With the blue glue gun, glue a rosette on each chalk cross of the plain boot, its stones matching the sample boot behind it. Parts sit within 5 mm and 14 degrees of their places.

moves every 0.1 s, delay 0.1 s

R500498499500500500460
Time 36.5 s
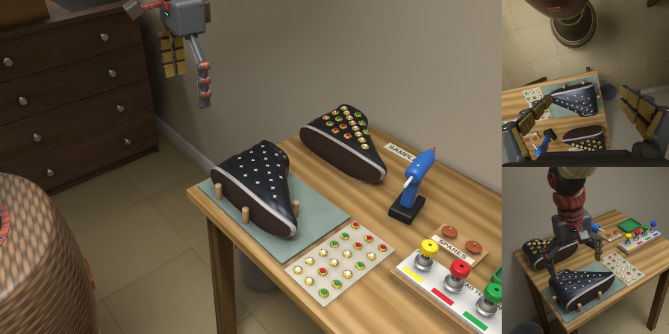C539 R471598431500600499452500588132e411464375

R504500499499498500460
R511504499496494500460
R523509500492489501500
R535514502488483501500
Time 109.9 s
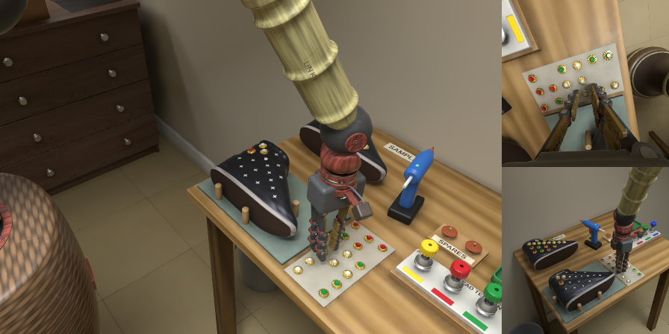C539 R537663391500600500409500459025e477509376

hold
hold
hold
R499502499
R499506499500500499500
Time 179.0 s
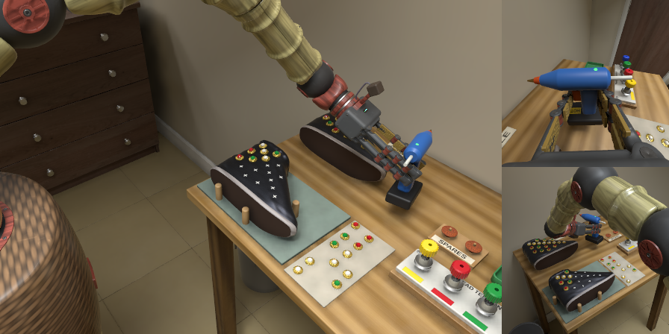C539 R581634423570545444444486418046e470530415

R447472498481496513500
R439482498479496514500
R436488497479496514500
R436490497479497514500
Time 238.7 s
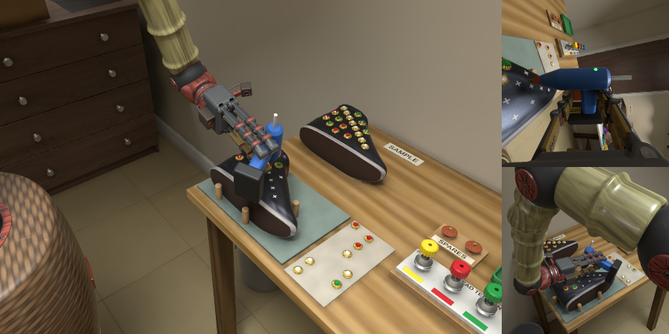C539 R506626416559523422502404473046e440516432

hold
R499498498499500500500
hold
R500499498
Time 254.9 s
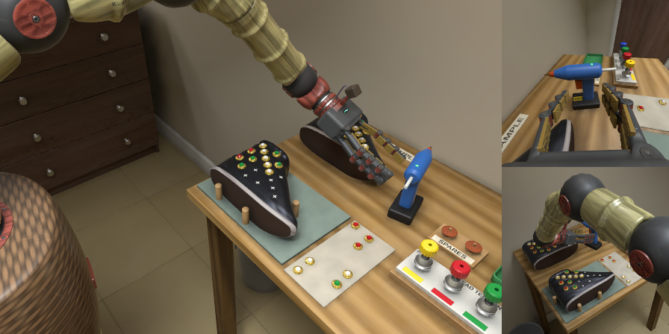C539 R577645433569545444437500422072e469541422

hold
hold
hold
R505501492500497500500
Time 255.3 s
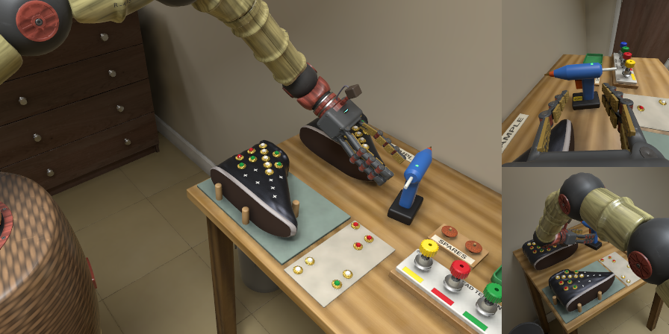C539 R577646433569545444437500422072e470541423

R512505485500495500500
R518509481500495500500
R520510482500496500471
R518510485500497500500
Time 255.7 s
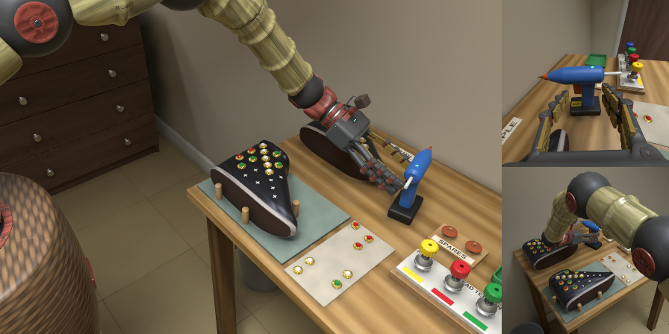C539 R584650426573545449443500418072e474543418

R514507489
R506502493
R501499497
hold
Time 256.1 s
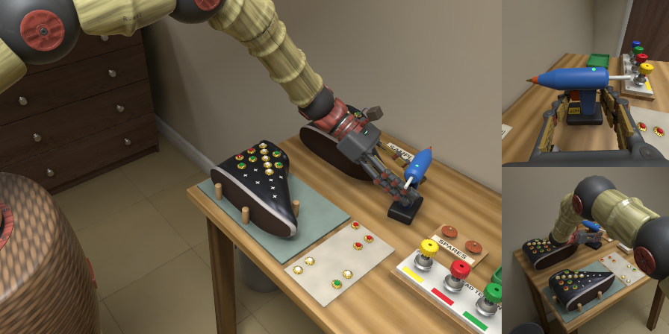C539 R588652424574545450444500417054e476545416

hold
hold
hold
R498490498499500501500
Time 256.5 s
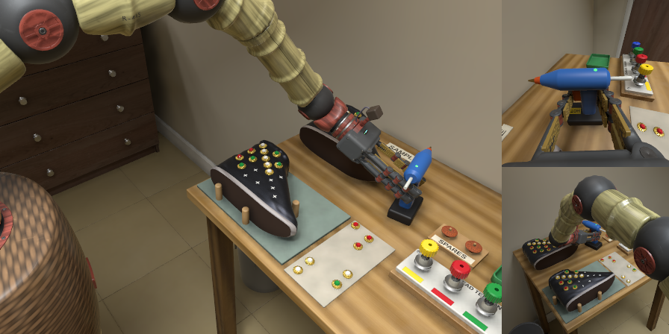C539 R588652424574545450444499417046e476545416

R495479498497500502500
R488462499494499504500
R478453498490498507500
R463456497485497510500
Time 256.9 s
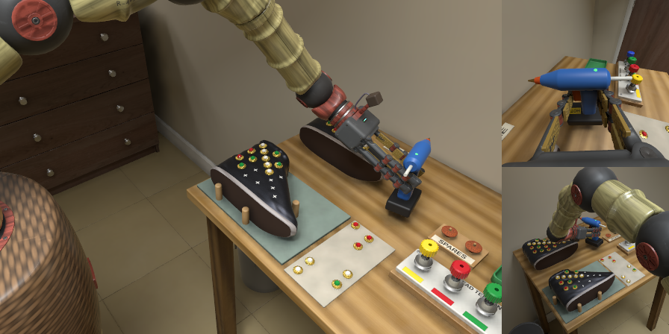C539 R583639423572545447446488417046e472533415

R449466495480497513500
R440477494477496515500
R437484495476496516500
R435488494476497516500
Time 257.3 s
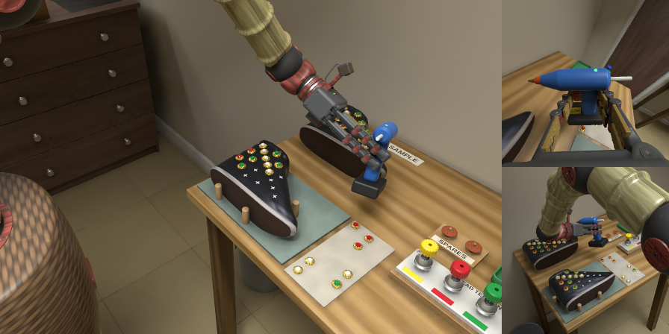C539 R558629422566542438459452423046e461519419

R434488494476497516500
R434488494476496516500
R434489494476496516500
R434493494477497516500
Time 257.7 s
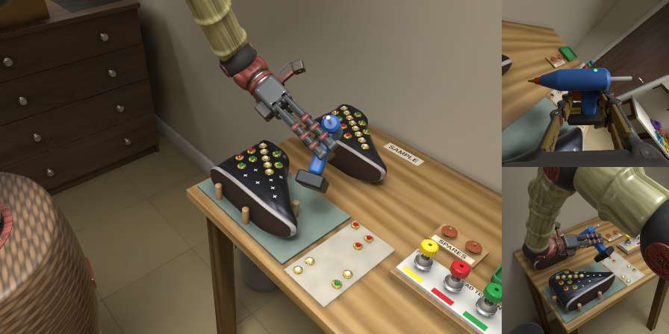C539 R530624420561534429479420444046e449513425

R435496494478497515500
R440500494481497513500
R448503495484498510500
R462504496488499507500
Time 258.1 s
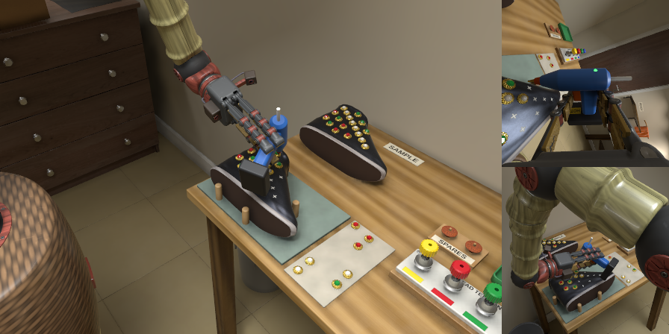C539 R504624419560525424498405468046e438512433

R476504496493499505500
R489503497497500503500
R496502498
hold
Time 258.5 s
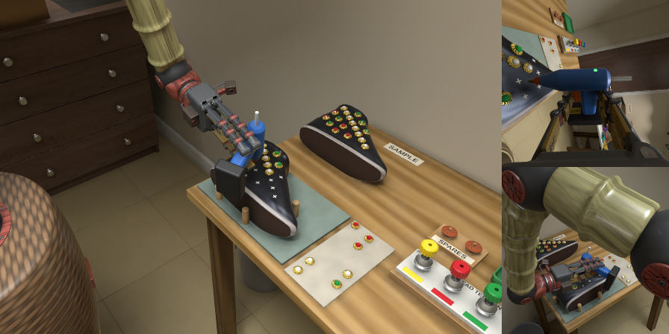C539 R498626419559523423503404474046e435514435

hold
hold
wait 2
R501500498499500500500
R502501497499500500490
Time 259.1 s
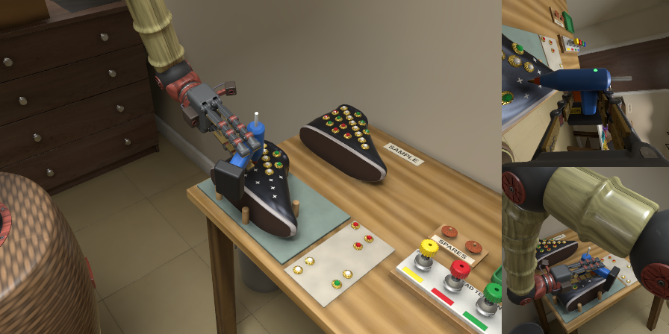C539 R498627419559523423503404474046e435515436

hold
R500499498
hold
hold
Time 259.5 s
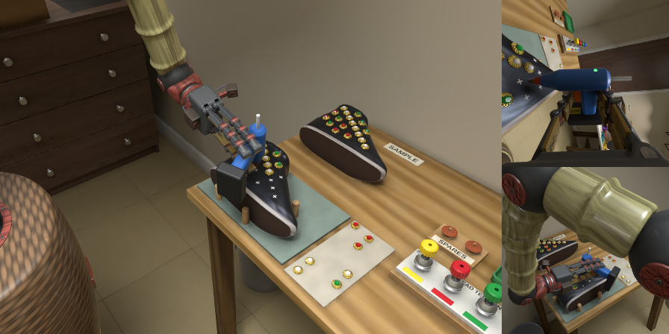C539 R498627418559522422503403474044e436516436

R500498499500500500490
R500498499500500500490
R500498498500500500490
R499498498500500500490
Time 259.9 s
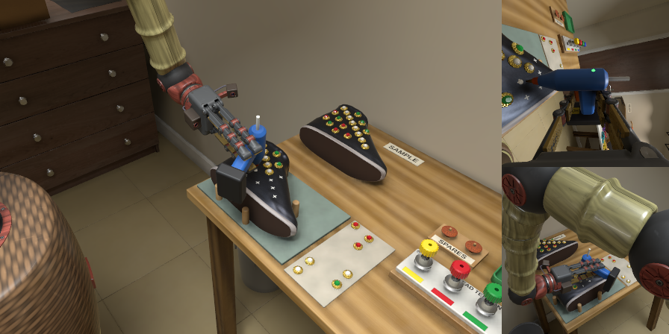C539 R498628418559523422503403474038e436516436

R499498499500500500490
hold
hold
hold
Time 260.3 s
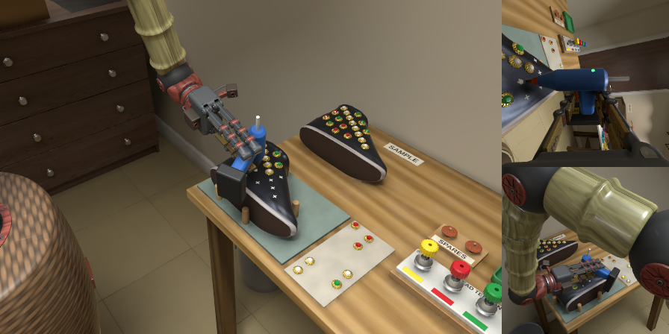C539 R498628418559523422503404474038e436515436

R500497498500500500510
R500496498500500500505
R499493498
R499491499
R499488499
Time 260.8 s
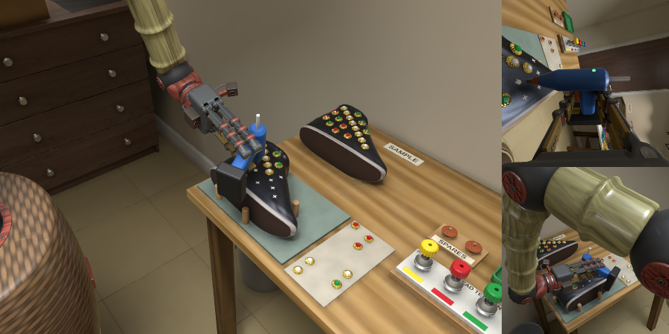C539 R498626418559523423503404474047e435514435

R502486499
R514488500503501497500
R528493501507502494500
R544496503512503491500
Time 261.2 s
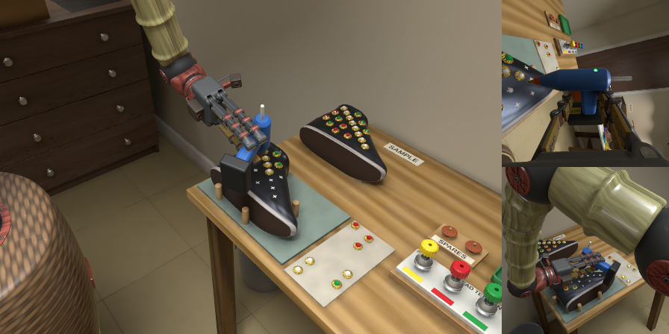C539 R504622419559524423498405469046e438511432

R554498503516504488500
R560501503518505486500
R561504504520505485500
R561506505521504484500
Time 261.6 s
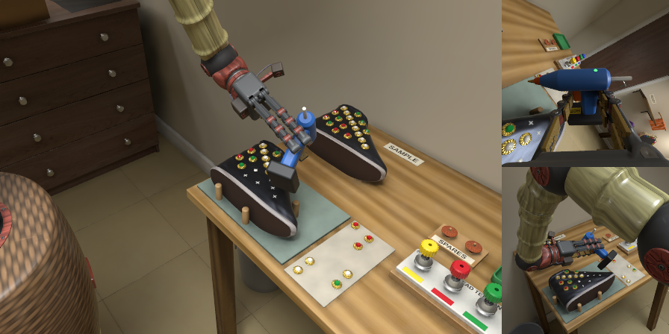C539 R530623420558533425476419446046e450515426

R560507504522504483500
R560509504522505483500
R561509505522505483500
R562510505523504483500
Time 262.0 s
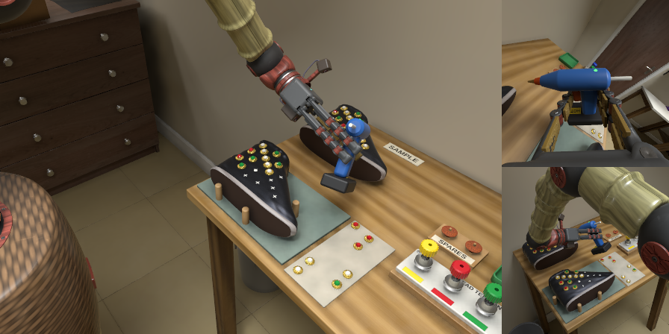C539 R557628422561540432453449428046e461523421

R560511505523504483500
R555518504521504484500
R547527504519504485500
R533536502515503488500
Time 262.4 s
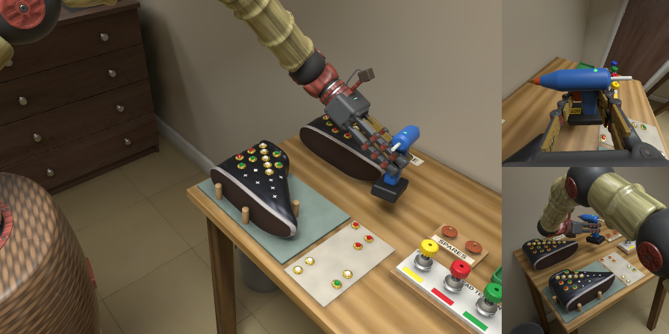C539 R581637424566545440439486422046e472536417

R519538502511501492500
R507530500507500495500
R502519500503500497520
R499509499
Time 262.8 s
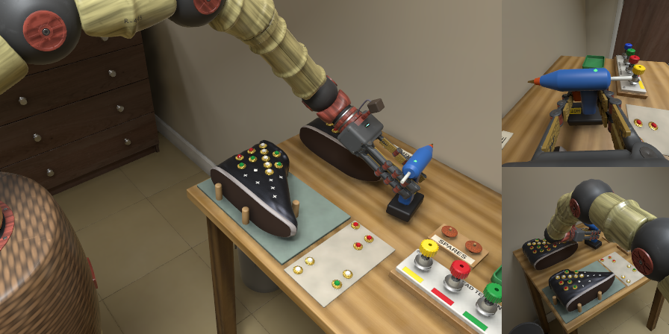C539 R587651424569545444437499422046e475549417

Re504507503
hold
hold
hold
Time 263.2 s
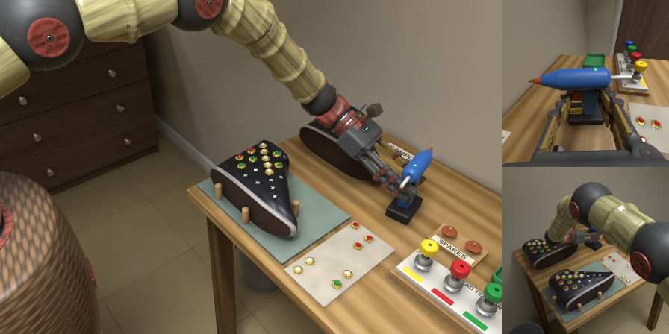C539 R587652424570545444437499422059e476549418

hold
hold
R499498499501500500500
hold
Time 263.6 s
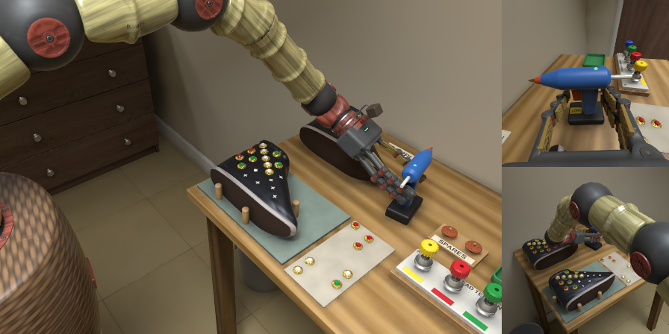C539 R587652425570545444437500422067e476549418

hold
hold
R494495503
R486490509
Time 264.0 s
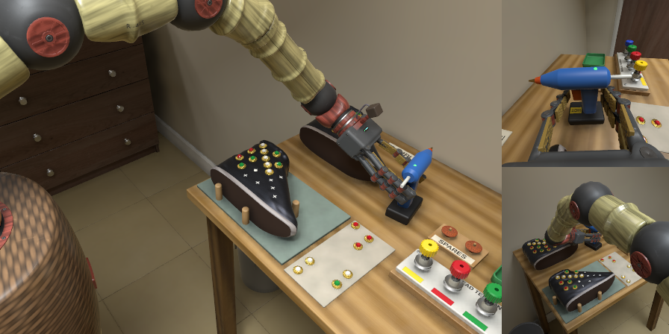C539 R586652425569545444437500422067e475548418

R477484516
R472481517500500501460
R474485510502499504460
R479492499505499508460
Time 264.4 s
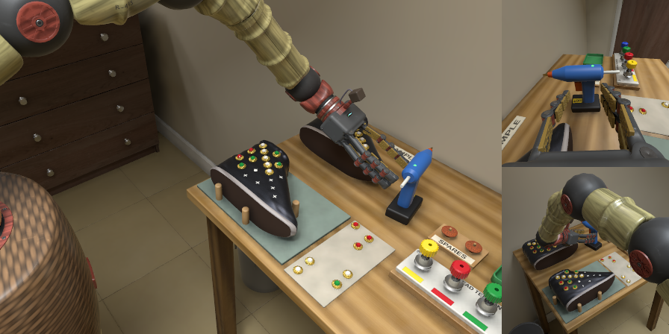C539 R576645432569547446438500421067e469538421

R484499485508498514500
R486504474511497518500
R484507467513496522460
R482508464515495524500
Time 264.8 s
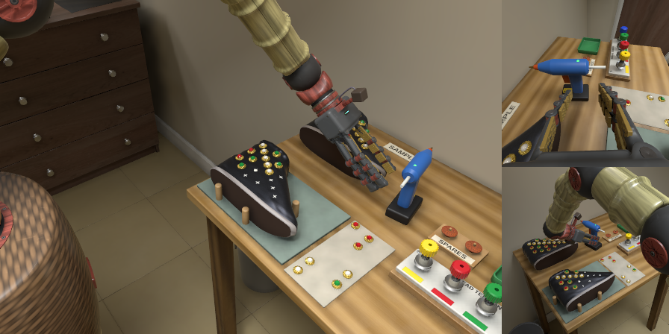C539 R569647423557570457443497418049e469522411

R482507464516495525500
R482507464515495525500
R484509466514496524500
R485510467514496523500
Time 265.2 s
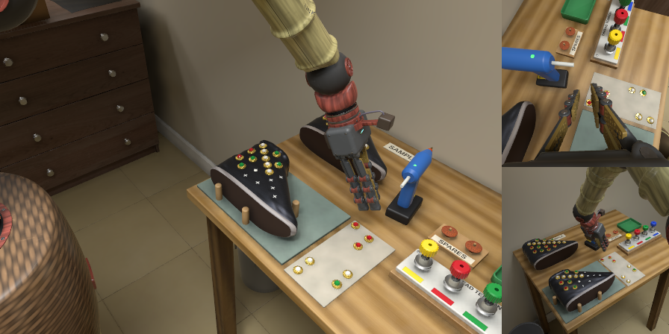C539 R560652409530593479450496414024e474511393

R486515470514496521500
R487520474513496519500
R490520481509497515500
R494516489506498509500
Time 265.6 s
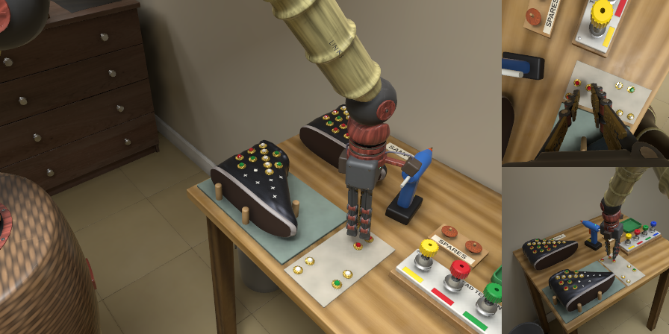C539 R555660398504600497455499411024e481515380

R496510495503499504500
R497505498
R499500500500500500500
hold
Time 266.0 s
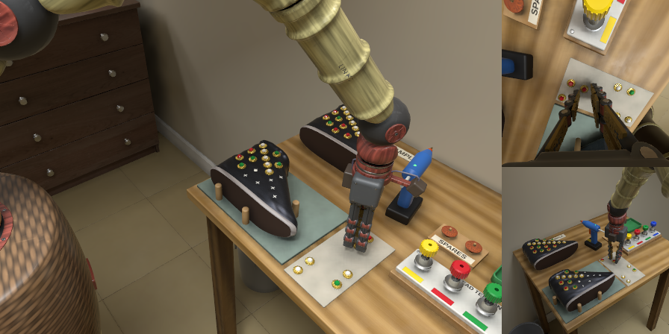C539 R554663397500600500456500410024e483517379

hold
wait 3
R498498501
R497498501
hold
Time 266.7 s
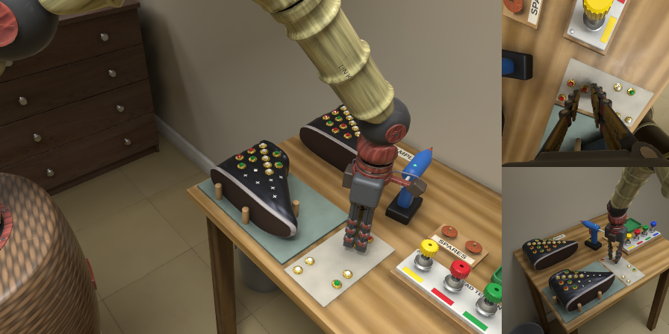C539 R554663397500600500456500410024e483517379

R499498500
hold
hold
R499501500
R499505500
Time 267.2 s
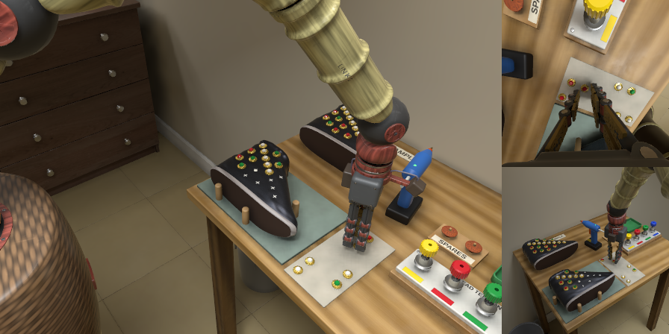C539 R554663397500600500456500410024e483518379

R498507500
R498505500500500500491
R499503500
hold
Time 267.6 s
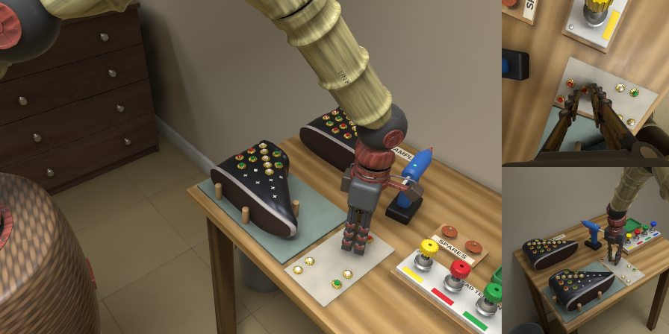C539 R554666398500600500456500410024e484520379

R499499500
hold
hold
hold
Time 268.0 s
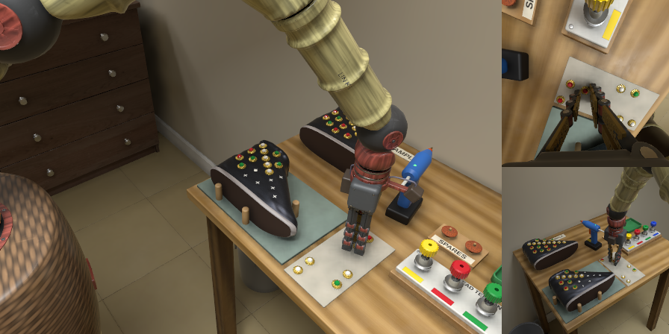C539 R554667398500600500456500410019e485520379

hold
R498488500
R495475502500499500500
R487461508500496500500
R476453515500492500500
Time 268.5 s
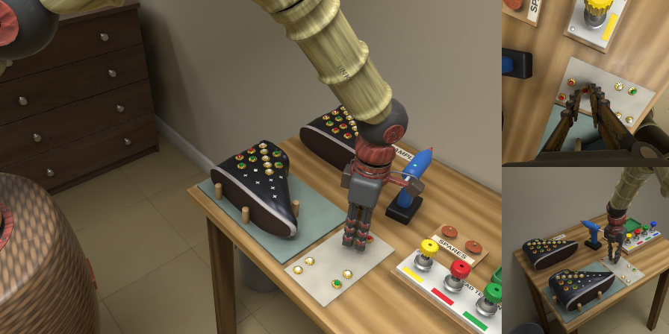C539 R553660398500600500457500410019e480512379

R465450523500488500500
R456455529500486501500
R450466534499484501500
R446476537499482501500
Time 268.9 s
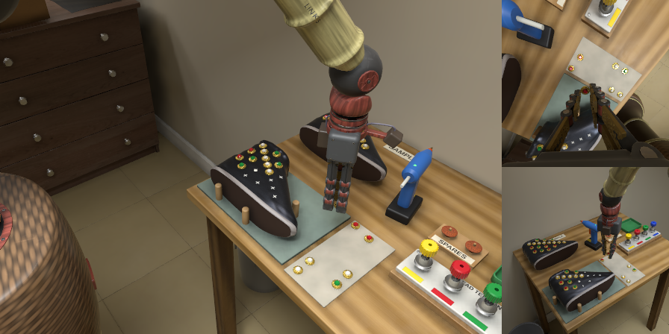C539 R537641409501600500474500403019e465494384

R442487539500482502500
R442496539500483501500
R446503535500484501500
R452506530501486501500
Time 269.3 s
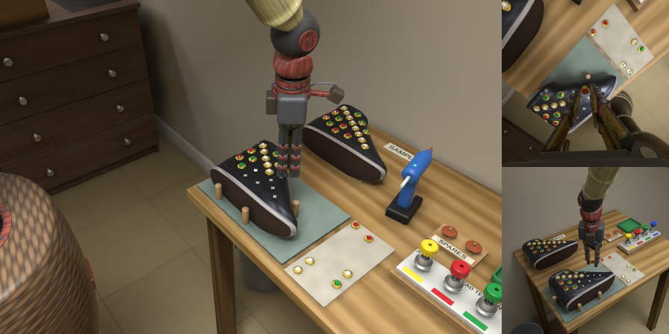C539 R513636426501600499500499400019e452487393

R467509521501491501500
R482512511501495501500
R492510503
R498505500
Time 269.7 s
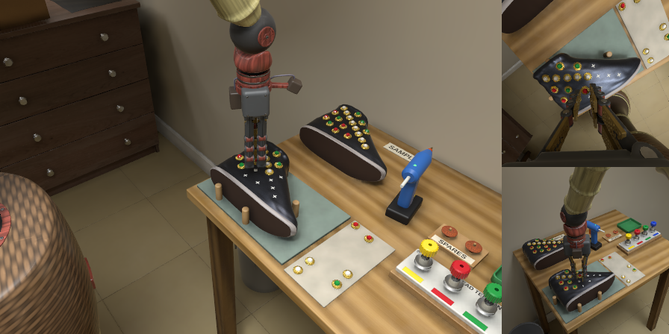C539 R501641434501600500512499401019e449488398

R499500499
hold
hold
hold
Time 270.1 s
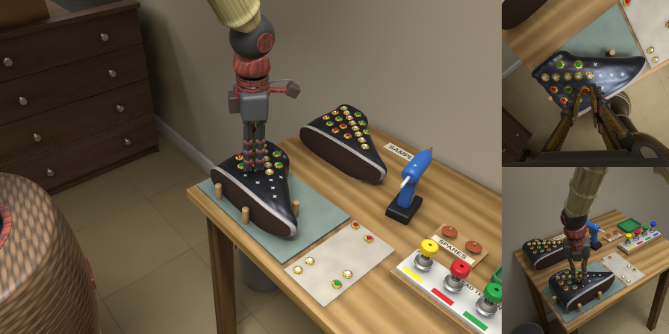C539 R501642434500600500512500401019e449488398

hold
hold
R500498498
R501498498
hold
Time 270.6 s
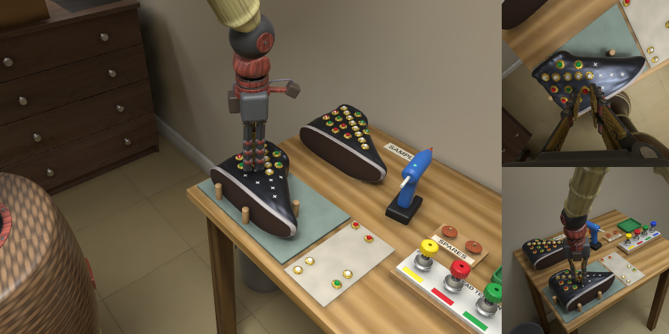C539 R501642434500600500512500401019e449488398

R500499498
hold
hold
R498502501
R498506502
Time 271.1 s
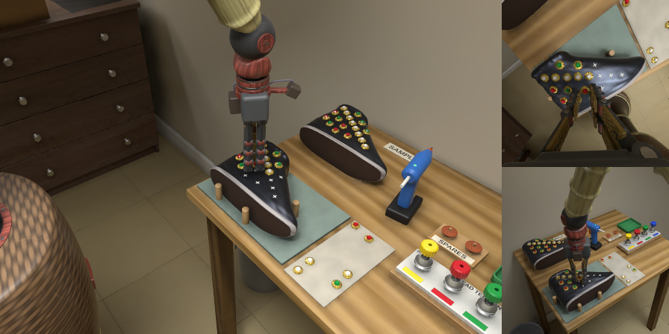C539 R501643434500600500512500401019e450489398

R499507501
R500504500500500500510
R499502499500500500505
hold
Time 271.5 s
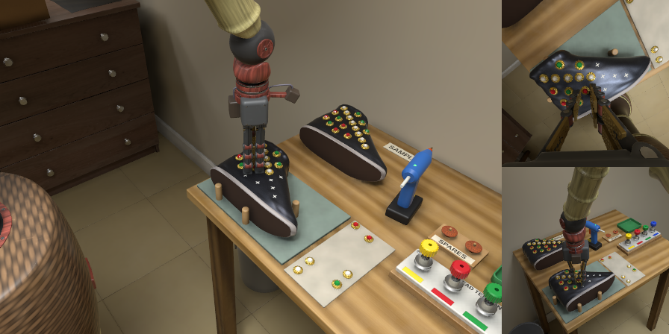C539 R501645435500600500512500401019e451491399

R499499498
hold
hold
R500499499
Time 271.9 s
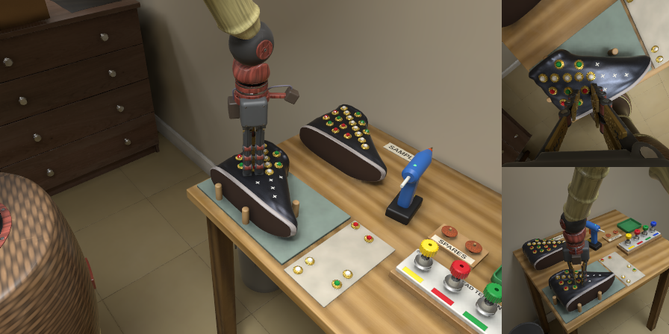C539 R501646435500600500512500401024e451491399

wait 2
R500489499
R501481499500500499540
R507477499499502496540
R516480499498505493540
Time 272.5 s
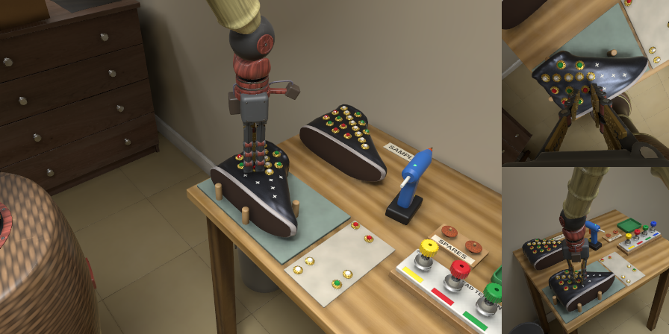C539 R502641435502600499512499401024e448487398

R530488501497508489540
R541496502496511484540
R549500502495513480538
R553500502494514478500
